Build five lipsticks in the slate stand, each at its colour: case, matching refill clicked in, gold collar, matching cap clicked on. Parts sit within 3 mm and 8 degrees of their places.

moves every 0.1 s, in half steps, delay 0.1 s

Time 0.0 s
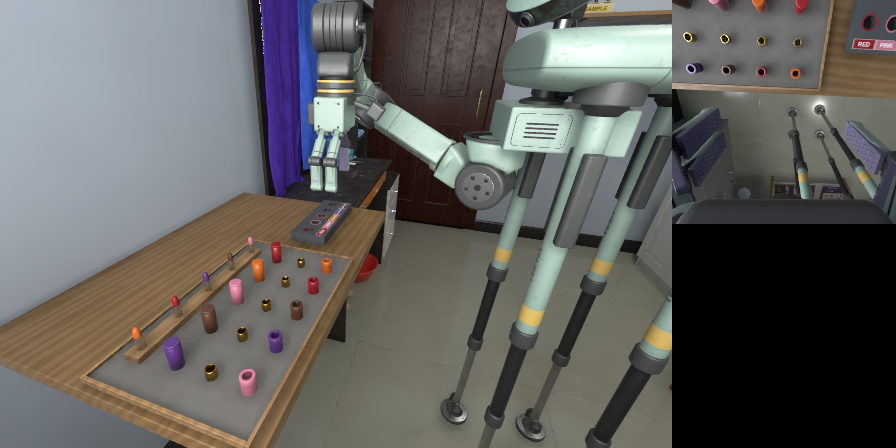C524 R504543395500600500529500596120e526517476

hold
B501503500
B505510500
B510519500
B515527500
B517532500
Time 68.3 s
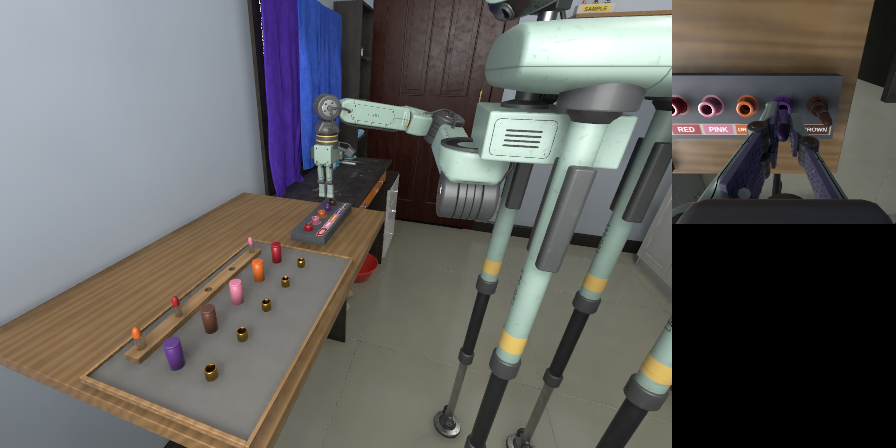C524 R498580483500600500533500595010e586535496

hold
R500506500498500502500
R500512500496500502500
R500516500
R500518500
R500518500
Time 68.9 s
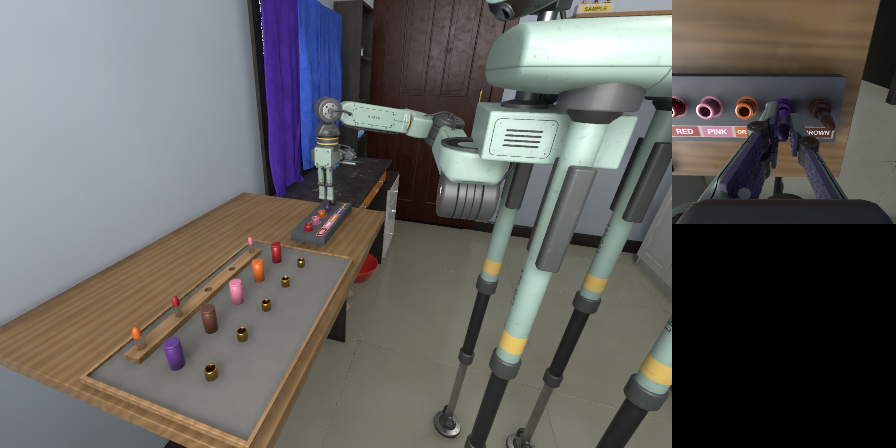C524 R498583483499600498533502594010e587537497

R500520500
R500520500
R500518500
R500516500
R500520500
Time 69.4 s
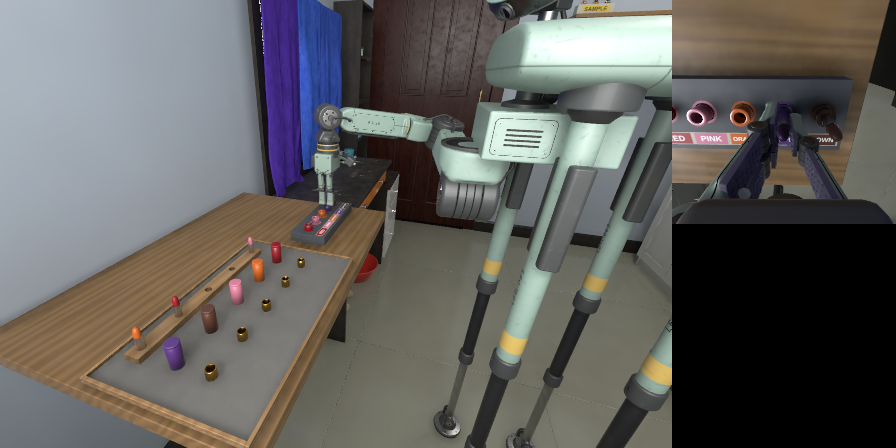C524 R498586483499600499533501595010e587539497

hold
hold
R500510500498500500500
R500502500
R500500500
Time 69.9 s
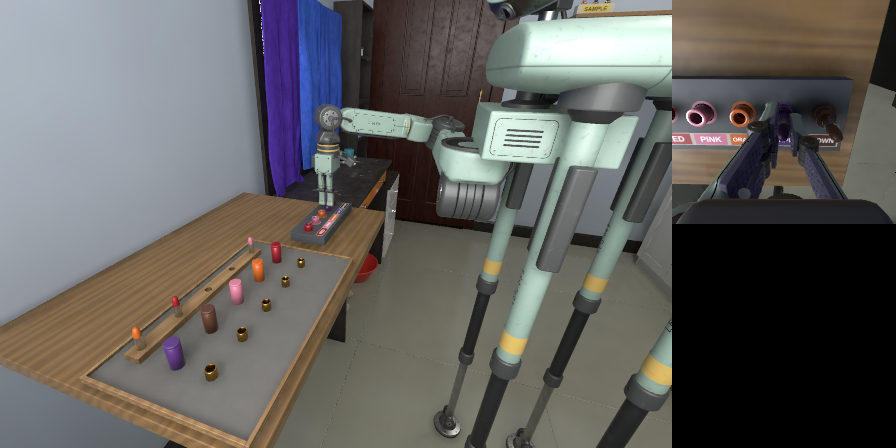C524 R498586483499600498533502595010e587539497

hold
hold
R500500500500500500519
hold
hold
hold
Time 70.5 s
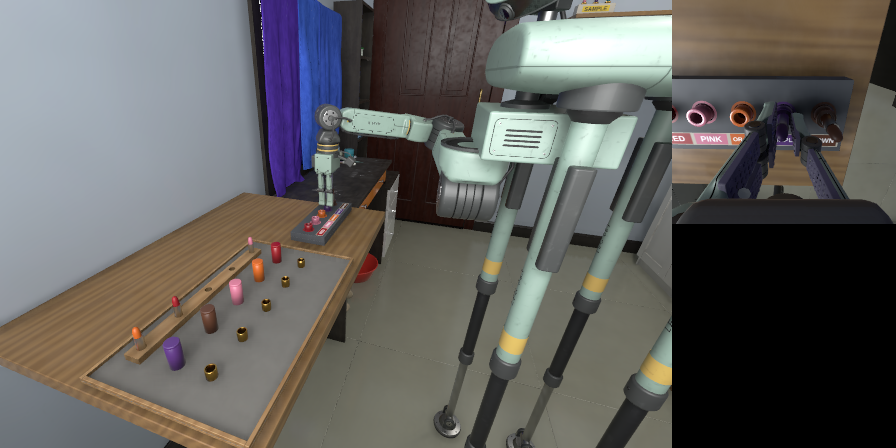C524 R498586483499600498533502595018e587539497

hold
hold
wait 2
R500484500
R500464500
R500438500
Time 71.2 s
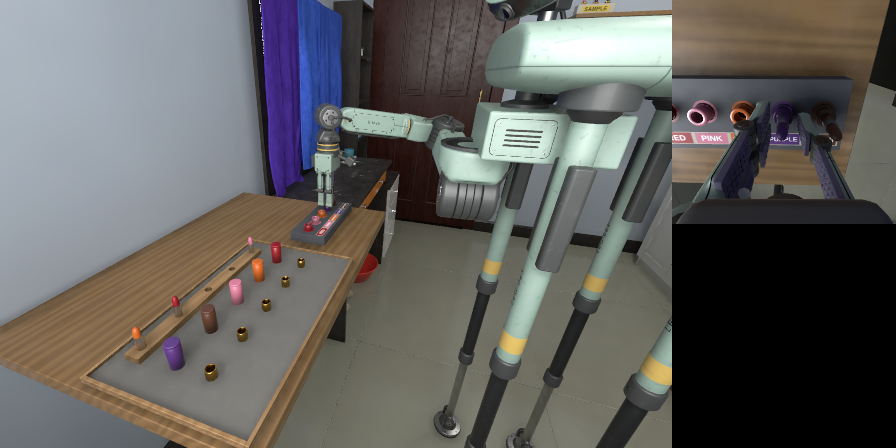C524 R498585483499600498533502594029e587538497

R496422494
R483430469
R469450440
R456474418
R448494405
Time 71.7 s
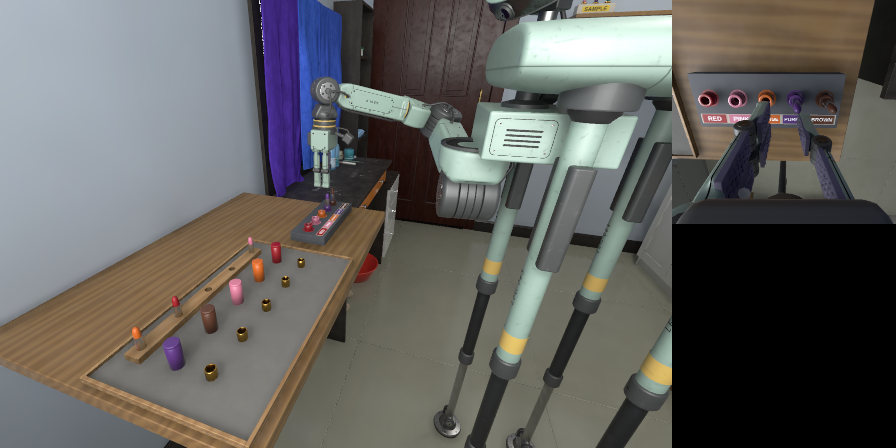C524 R495568476499600498533502594029e582529495

R447502401e424472490
R449504401e423472486
R449506399500500500500e417476482
R449506403e415480478
R447506403e413482474
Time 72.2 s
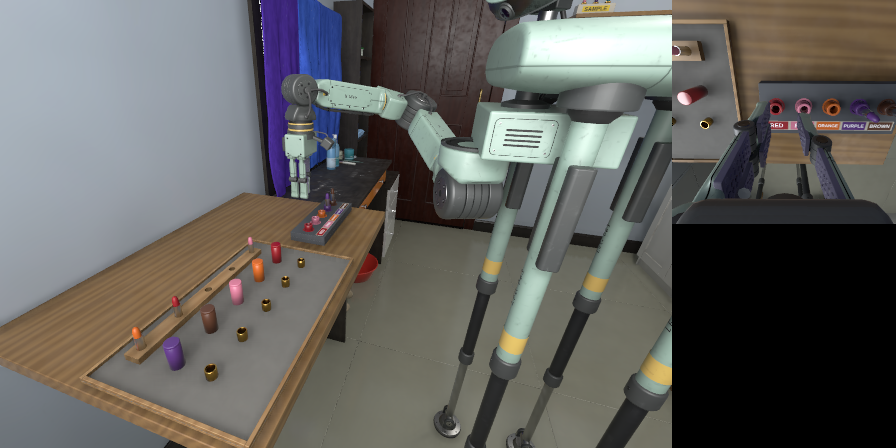C524 R481568449500600499533501595029e560522492

R447506401e409488470
R449508401e399514469
R449508403e400518461
R449508403500500500500
R449508403
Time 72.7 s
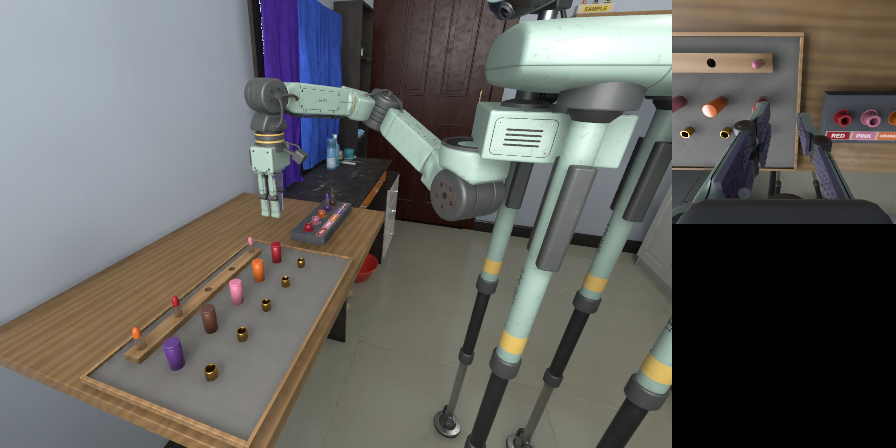C524 R467570422500600499533501595029e534521483

R449508403
R449508403
R447508401500500502500
R449510403
R447510401
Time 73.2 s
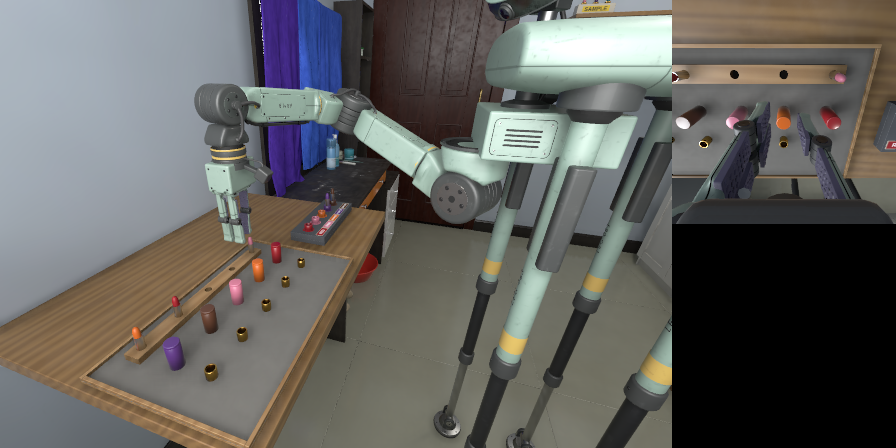C524 R453572396501600500533500594029e511520464

R447510401
R449510403
R449512403
R447512403500500502500
R446512405
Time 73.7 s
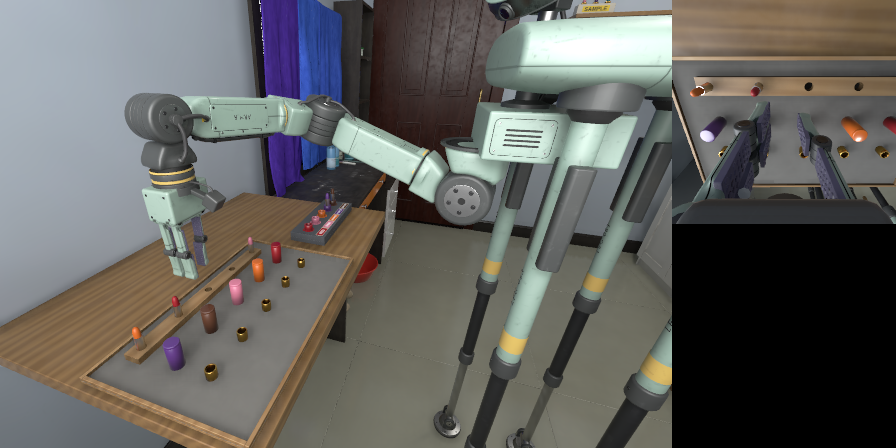C524 R439575368501600500533500594029e495523439

R450514410
R456518420
R469520444
R481520469
R488512489
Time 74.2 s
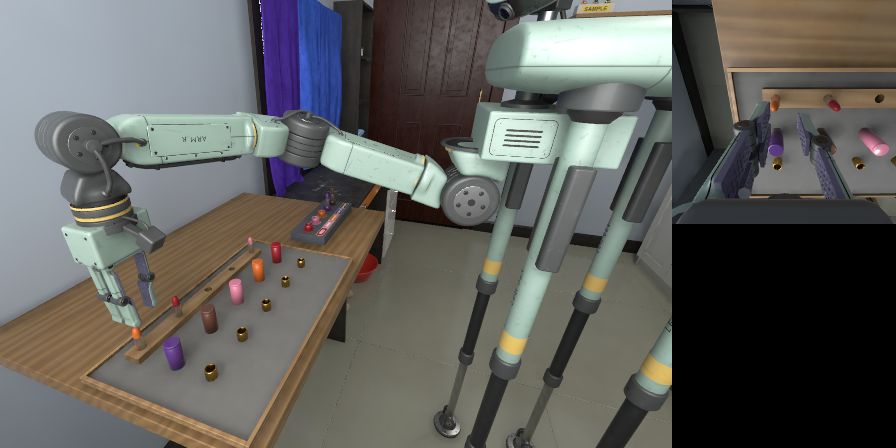C524 R428579346501600500533500594029e487528413

hold
hold
hold
hold
R500500500
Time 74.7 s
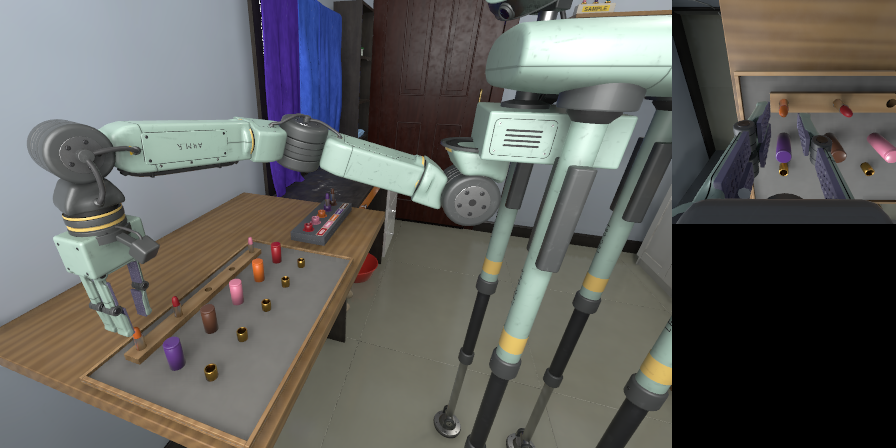C524 R426580345500600500533500594029e487529411

R500508500
R500520500
R498532502
R498542500
R500542500
R502536500
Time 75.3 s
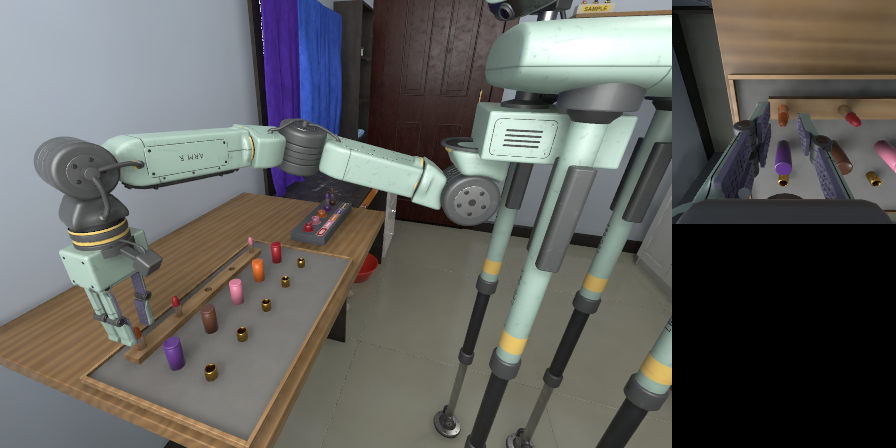C524 R426588345500600500533500594029e486533413

R500526500
hold
hold
hold
hold
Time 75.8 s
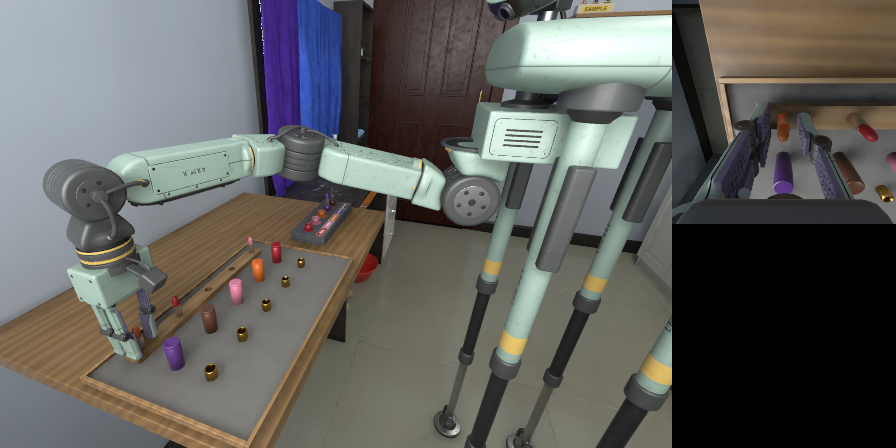C524 R426592345500600500533500594029e485535413

R500500500500500500477
hold
hold
hold
hold
hold
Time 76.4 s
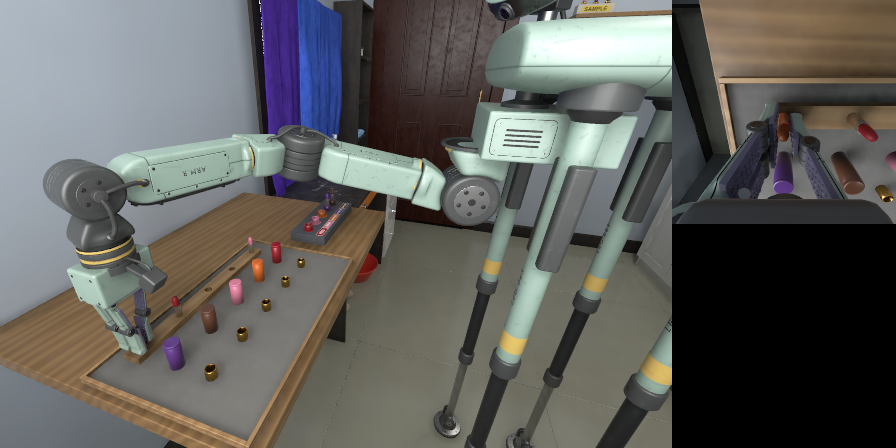C524 R426592345500600500533500594011e485535413

hold
hold
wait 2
R500498500
R500484500
R500464500
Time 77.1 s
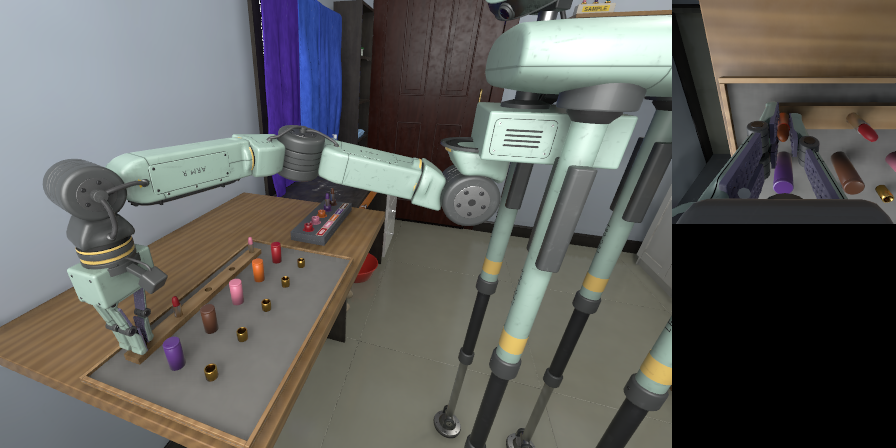C524 R426592345500600500533500594010e486534413

R502436502
R506420508
R522432541
R540456574e522460585
R550476594500500498500e531466608
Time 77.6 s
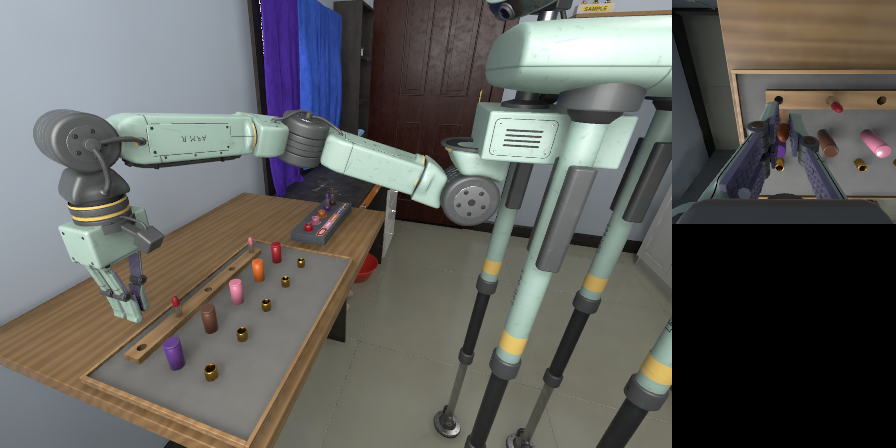C524 R430575350499600500533501594010e489525422

R555488601
R555496601
R555498603
R555498601
R555500601
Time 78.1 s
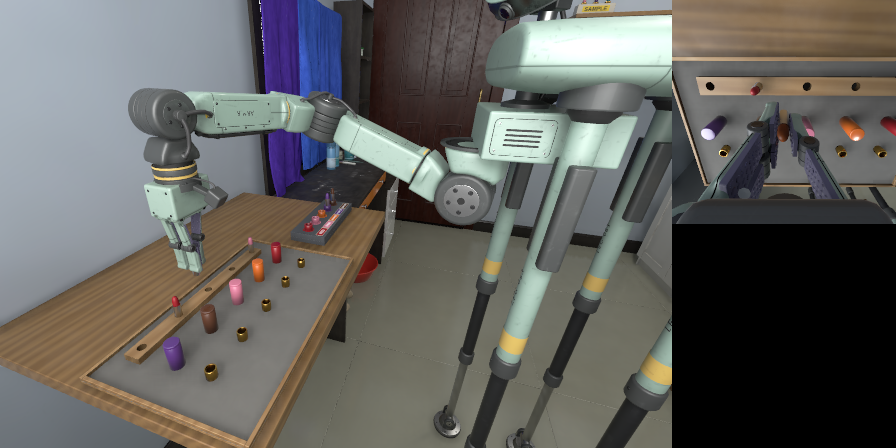C524 R442573374499600500533501594010e498520446

R555500603
R555502603
R555502601
R555502599
R553502599e583502566
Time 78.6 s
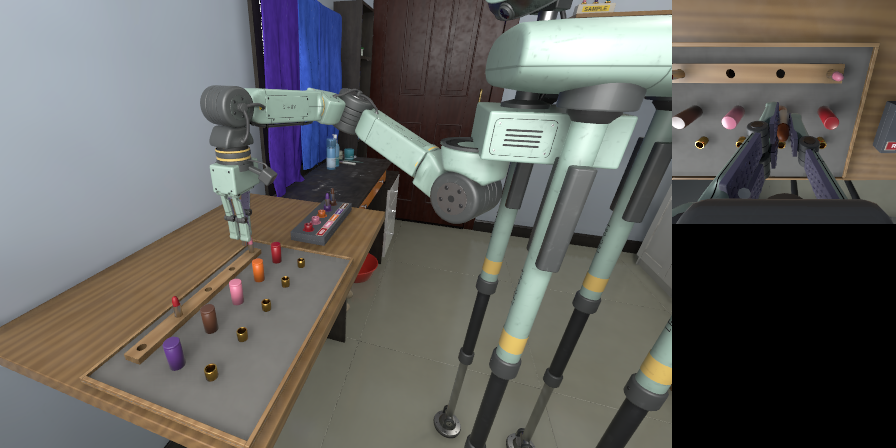C524 R459573405499600500533501594010e521521474

R555504601
R555504601
R553504599
R553504599
R555504601
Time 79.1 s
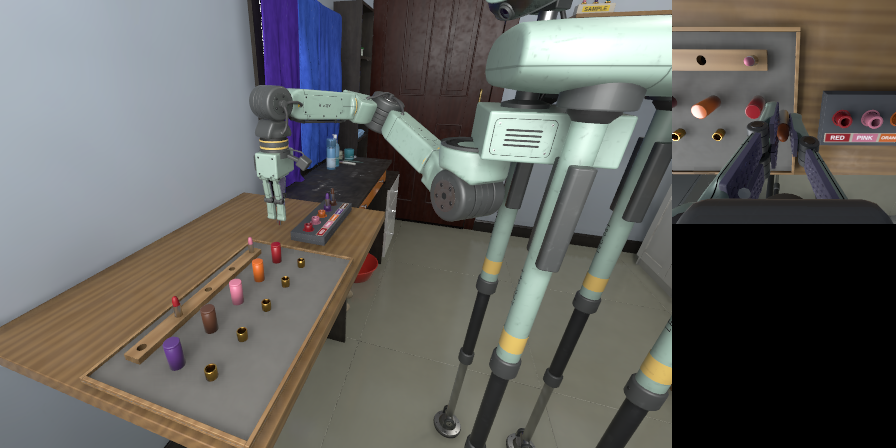C524 R472573429500600500533500594010e540523487

R553506597
R555506601
R555508601e593520519
R552510595
R546514582
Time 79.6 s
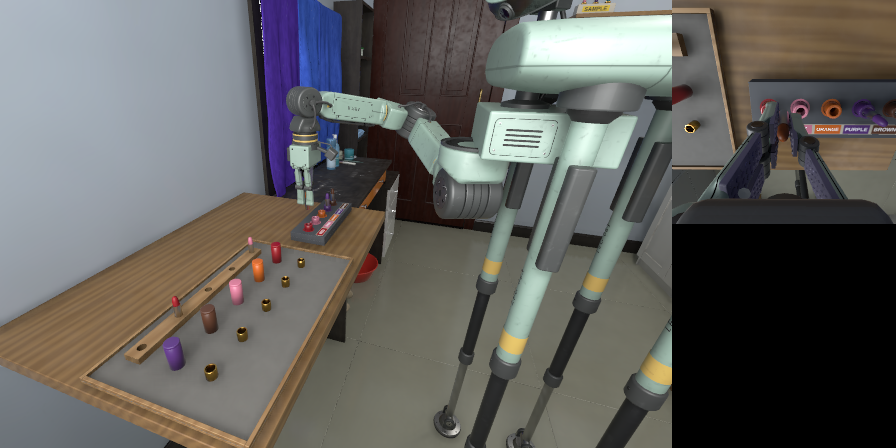C524 R486575456500600500533500595010e566530496

R537518568
R520520537
R507522514
R500514502
hold
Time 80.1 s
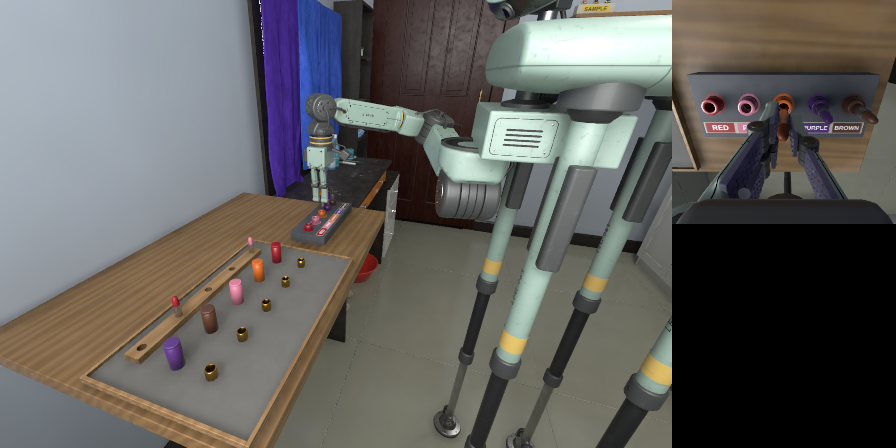C524 R494579471500600500533500594010e579535497

hold
R500506500500500502500
R500512500500500504500
R500516500
R500518500
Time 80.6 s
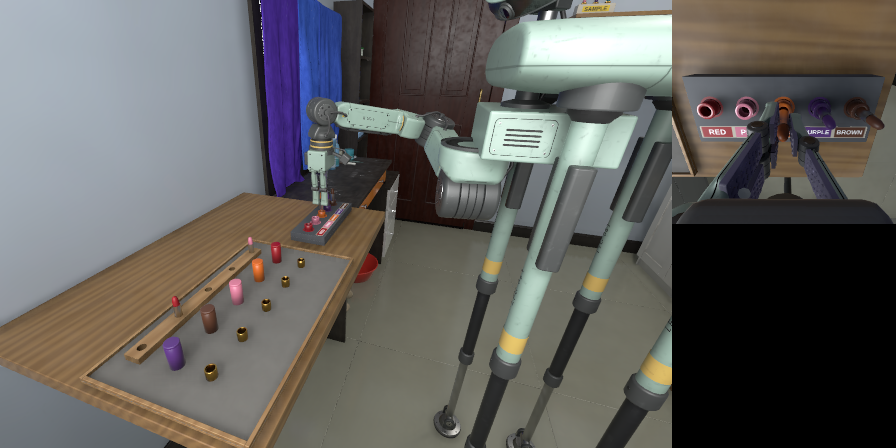C524 R494582471499600500533500594010e580537497

R500520500
R500520500
R500518500
R500518500
R500516500
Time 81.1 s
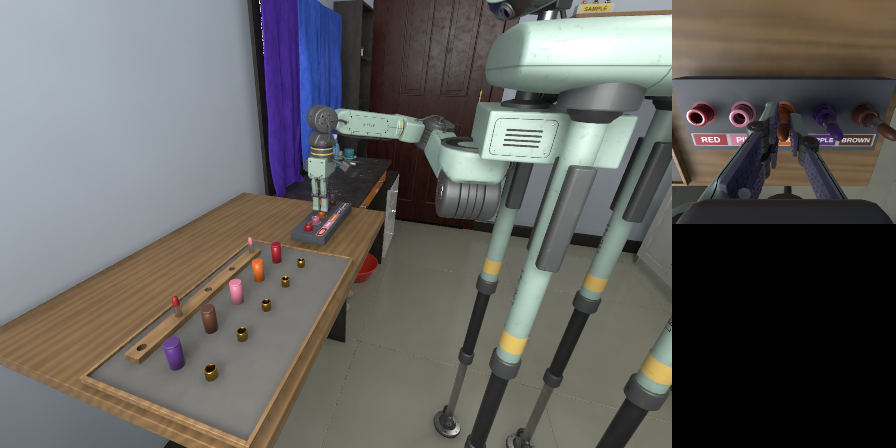C524 R494586471498600500533500594010e580539498

R500520500
R500520500
R500518500
R500510500
R500502500
R500500500
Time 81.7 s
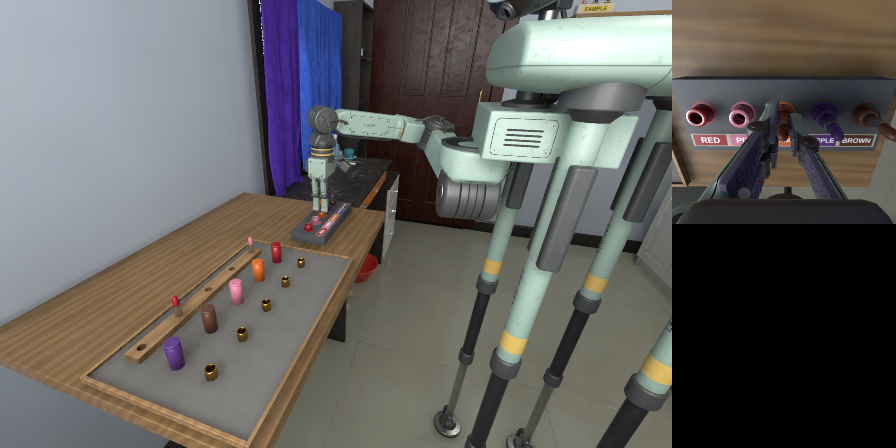C524 R494586471498600500533501594010e580539498

hold
hold
R500500500500500500519
hold
hold
hold
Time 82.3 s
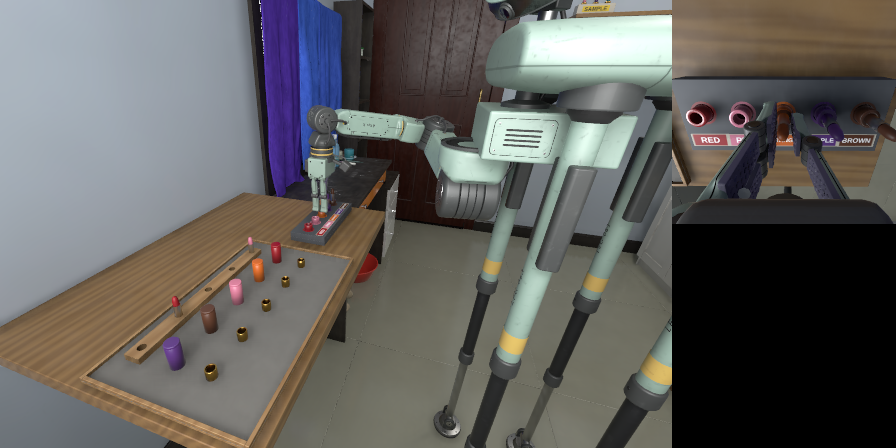C524 R494586471498600500533500594019e580539498

hold
hold
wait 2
R500486500
R500466500
R500442500
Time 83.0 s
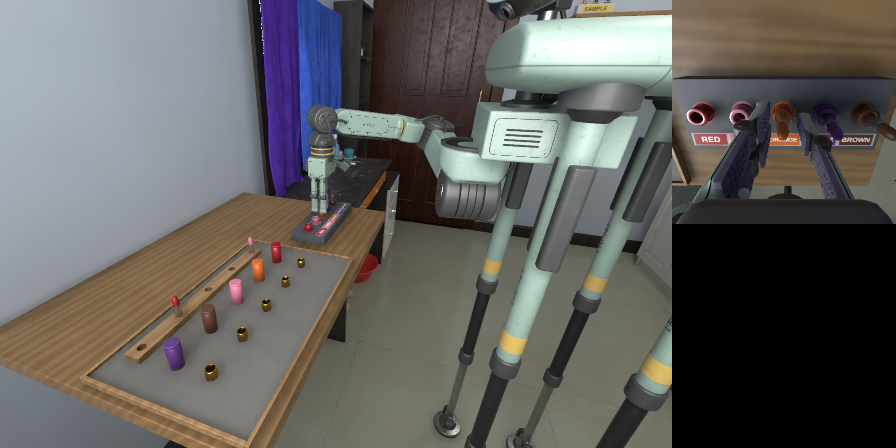C524 R494584471499600500533500594030e580538498

R496424496
R481428477
R462444456
R445474435
R436500423500500498500e415472486
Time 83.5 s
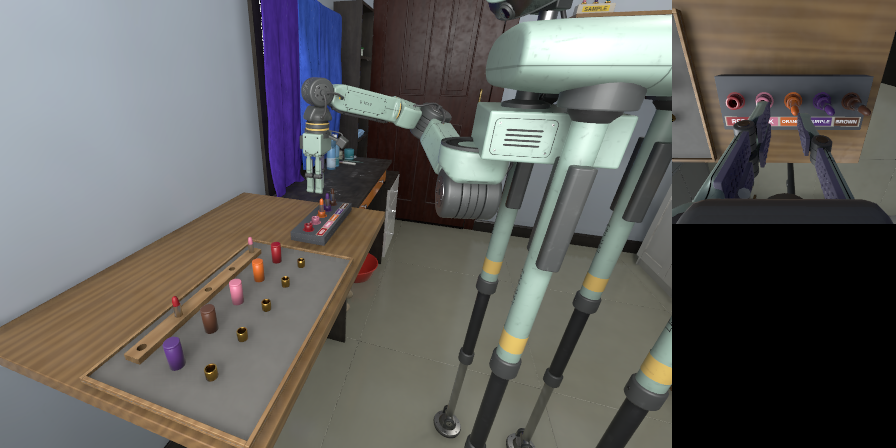C524 R490568466498600500533500594030e573529496

R432514419e411476482
R432516419
R434518421
R434522421
R432524419
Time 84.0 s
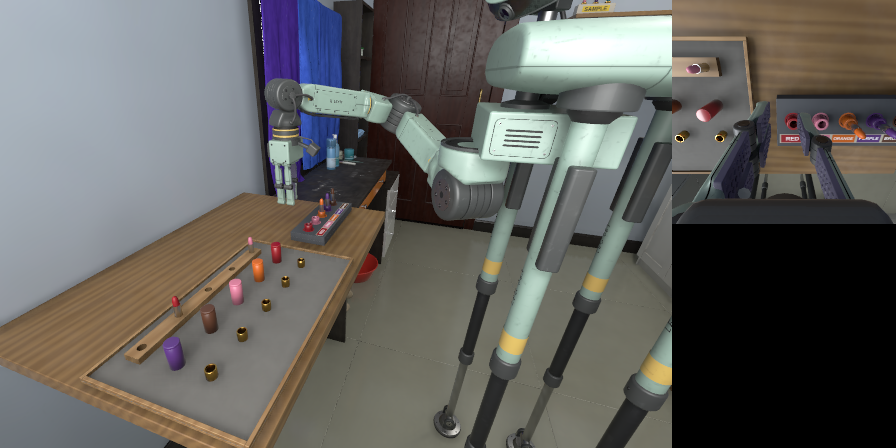C524 R472571444500600500533500594030e549524490

R434522423500500500500
R439524427
R447526437
R462526456
R477524475
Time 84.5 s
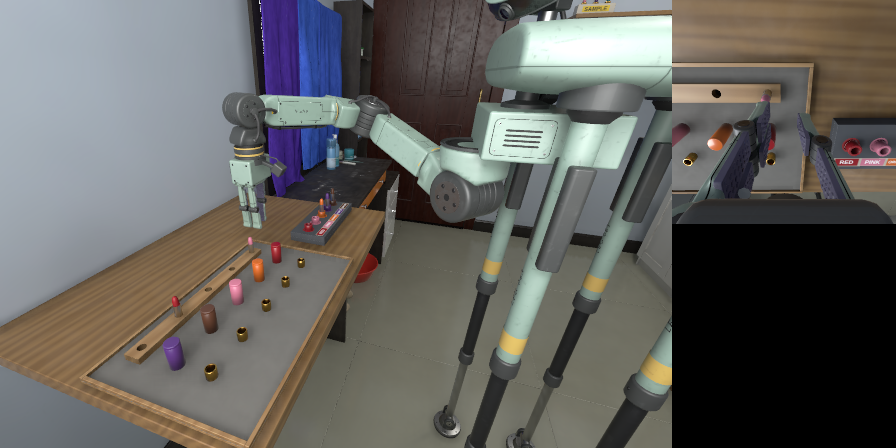C524 R455577424501600500533499594030e526525479

R490514490
hold
hold
hold
R500502500
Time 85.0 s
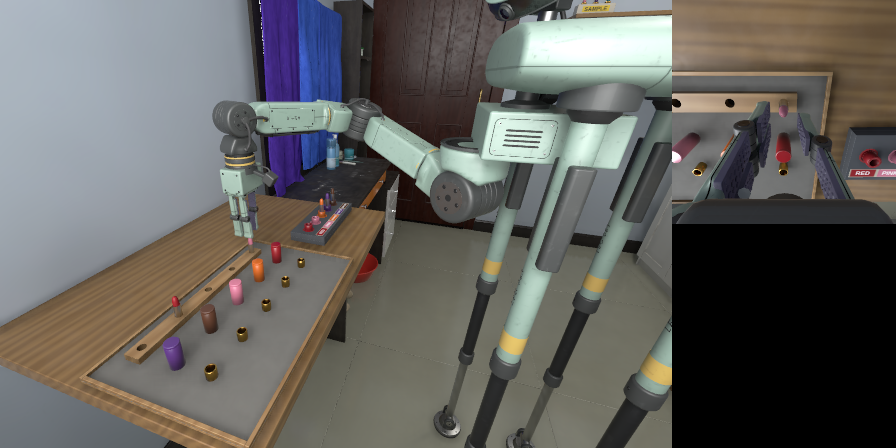C524 R453580420500600500533500594030e522526478

hold
R500502500
hold
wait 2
R500512502
R500526502
